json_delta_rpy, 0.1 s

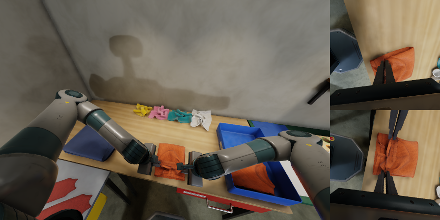R 391 -47 44, 27 24 -93, 96 0 27, 7. L 398 98 46, 27 -24 -93, 96 0 27, 4. Base. Camera 139 14 675, 75 12 -65, 16 -99 0

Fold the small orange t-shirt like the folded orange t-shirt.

{"right": {"position": {"x": -1.9, "y": -0.3, "z": -1.0}, "grip": 0.19}, "left": {"position": {"x": -2.0, "y": -0.3, "z": -1.0}, "grip": 0.19}}
